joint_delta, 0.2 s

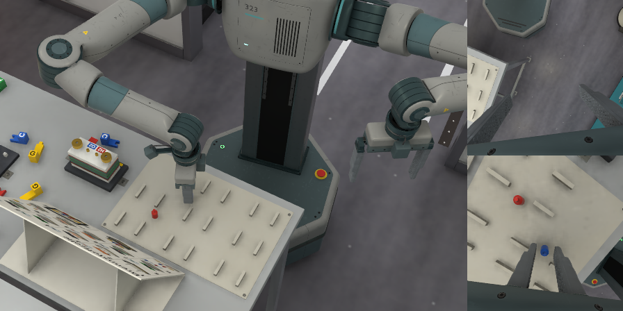R joints 93 29 -101 115 -92 80 159, 519 -93 882, -1 0 -100, -96 -28 1, 33. L joints 130 66 -110 124 112 -95 78, 449 361 1092, 0 0 -100, -39 92 0, 128. Torso joints 677. Base. Camera 1326 264 2279, -56 -17 -81, -31 95 2

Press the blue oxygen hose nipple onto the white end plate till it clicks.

R511499493501507494500500 L509497503494510492498500 T490 B500500500
